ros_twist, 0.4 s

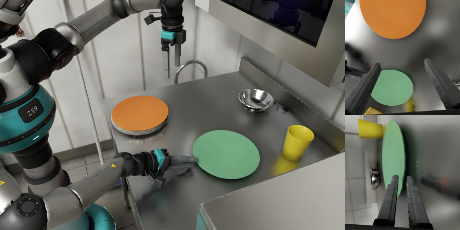R 474 183 30, 62 68 -39, -26 -29 -92, 14. L 331 363 246, 0 0 -100, 0 100 0, 80. Camera 639 -343 660, -31 72 -62, 92 40 0

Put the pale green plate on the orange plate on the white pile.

right_twist: {linear: {x: 0.002, y: 0.003, z: -0.006}, angular: {x: 0.01, y: 0.00, z: 0.00}}
right_gripper: {position: 0.014}
left_twist: {linear: {x: 0.000, y: 0.000, z: 0.000}, angular: {x: 0.00, y: 0.00, z: 0.00}}
left_gripper: {position: 0.080}
